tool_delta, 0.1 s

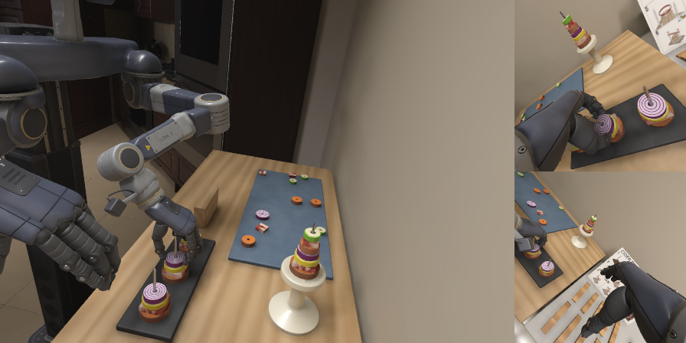R -199 269 268, 0 100 1, 98 0 18, 96, tips 15 -12 123, 21 106 124, 4 106 125, -13 107 122, -28 104 102. L -123 473 535, 0 100 0, -100 0 -1, 34, tips 15 -21 124, 24 -70 126, 6 -70 125, -10 -43 56, -22 -42 51. Base. Camera 542, 5 42 91, 99 -12 0

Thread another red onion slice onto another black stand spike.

R500500500 L500500501500500500499t500501500i500499500m500499500r500500500l500500500 B500500500
